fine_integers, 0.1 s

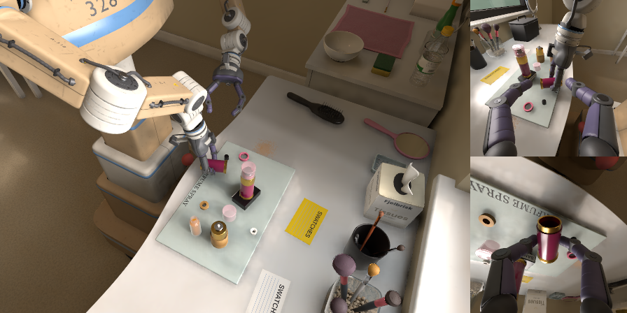R 352 -56 53, 23 10 -97, -38 92 0, 30, tips 0 -24 145, 0 23 146. L 323 56 171, 31 -89 -34, -94 -33 0, 55, tips 0 37 146, 0 -35 147. Base. Camera 671 -538 839, -28 54 -79, 88 47 1
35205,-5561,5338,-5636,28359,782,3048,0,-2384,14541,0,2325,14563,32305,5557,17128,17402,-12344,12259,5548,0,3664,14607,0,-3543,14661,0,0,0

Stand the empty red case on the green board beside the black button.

35190,-5542,6375,-3270,29918,396,1557,0,193,13447,0,-1203,12859,32312,5584,17119,17412,-12346,12250,5564,0,3686,14601,0,-3558,14638,26,-1,0
